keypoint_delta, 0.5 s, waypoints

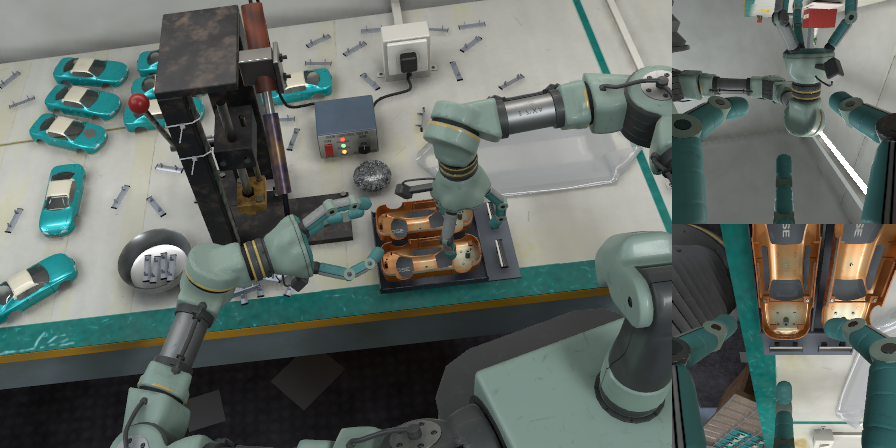R 98 1075 811, 7 100 0, 45 -3 89, 88, tips 0 -56 147, 43 25 147, -43 25 147. L -60 928 715, 95 0 31, -27 50 82, 80, tips 0 54 147, 39 -23 146, -39 -23 146. Base. Camera 1192, -9 79 61, 99 11 0

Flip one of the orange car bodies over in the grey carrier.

R496528501500500506496499498t500505500i501500500m499500500 L503500506495506512503493492t500500499i508496500m492495500 B500500500
